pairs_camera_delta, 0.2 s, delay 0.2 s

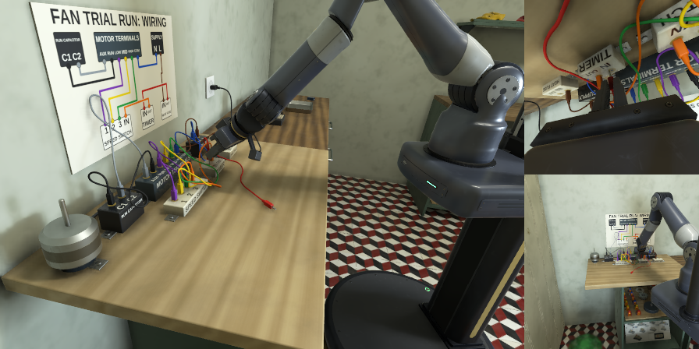R -139 -59 833, -65 45 61, -50 36 -79, 10. Base. Camera 388, 6 -89 -44

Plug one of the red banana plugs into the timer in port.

position x=-1 y=+2 z=-2 rotation rx=-0.4 ry=+0.2 rz=-0.6 grip=-5
